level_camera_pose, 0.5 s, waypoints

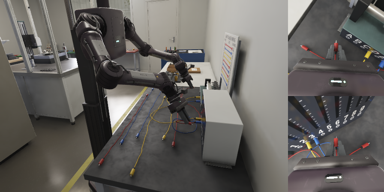R 204 472 757, 46 79 -41, -67 0 -75, 13. L 361 473 1272, 49 87 11, 21 0 -98, 13. Base. Camera 551, -2 39 92, 100 5 0
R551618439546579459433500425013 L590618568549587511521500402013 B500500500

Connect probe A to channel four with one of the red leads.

R554621445557579476461500408000 L590621564549587492485500401000
